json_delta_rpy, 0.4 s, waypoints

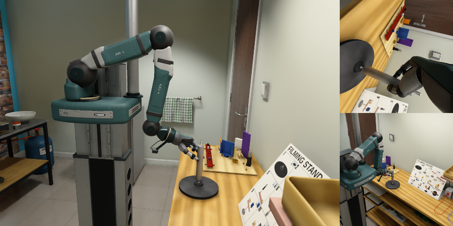R 50 483 145, 52 70 -50, -80 59 0, 10, tips 18 29 124, 17 64 125, 7 45 63. Base. Camera 881 432 511, -97 -9 -21, -10 99 2

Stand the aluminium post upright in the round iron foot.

{"arm": {"position": {"x": -0.6, "y": -0.2, "z": -10.9}, "rotation": {"roll": 0.0, "pitch": -0.7, "yaw": 0.5}, "grip": 0.00, "thumb": {"thumb_x": 1.8, "thumb_y": 21.2, "thumb_z": -7.2}, "index": {"index_x": 1.8, "index_y": -20.5, "index_z": -7.4}, "middle": {"middle_x": 0.0, "middle_y": 0.1, "middle_z": 0.0}}, "base": {"forward": -0.6, "left": 0.0, "turn_left": -0.1}}
